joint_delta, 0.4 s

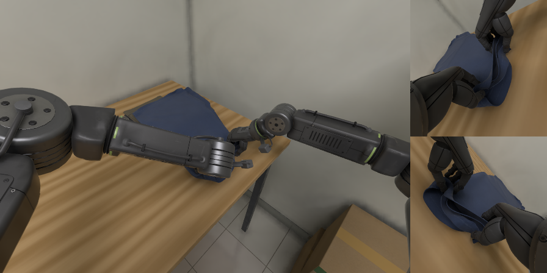R joints 69 60 -77 102 85 -48 -9, 540 -204 819, 4 4 -100, 66 75 5, 5, tips 13 31 104, 17 49 106, 1 47 106, -11 43 103, -23 42 92. L joints 101 -2 -114 98 60 -74 111, 478 -104 818, 1 0 -100, -100 -2 -1, 0, tips 17 -40 100, 18 -53 106, 4 -51 106, -11 -46 104, -24 -45 92. Torso joints 606. Base. Head -12 42. Camera 135 -18 1283, 73 -15 -67, -21 -98 0

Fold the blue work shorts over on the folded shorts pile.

R507551509552514486506495t506539476i499474488m503486493r501497499l500499500 L483494557521498434498500t501475484i498526488m500514493r501504499l500500500 B500500500
